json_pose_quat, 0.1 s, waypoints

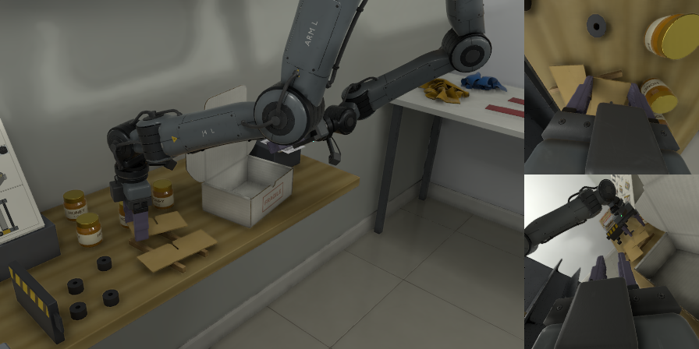R 282 11 197, 34 93 -9, 75 -34 -56, 25. L 466 298 58, 3 0 -100, 88 -48 3, 65. Base. Camera -240 935 660, 46 -76 -46, -85 -53 3
{"right": {"position": [0.282, 0.011, 0.197], "rotation": [0.531, -0.705, -0.224, -0.413], "gripper": 0.025}, "left": {"position": [0.466, 0.298, 0.058], "rotation": [0.007, 0.861, 0.509, 0.015], "gripper": 0.065}, "base": [0.000, 0.000, 0.000]}

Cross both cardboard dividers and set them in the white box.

{"right": {"position": [0.281, 0.011, 0.197], "rotation": [0.528, -0.708, -0.223, -0.412]}, "left": {"position": [0.454, 0.288, 0.087], "rotation": [0.034, 0.884, 0.462, 0.065], "gripper": 0.064}}
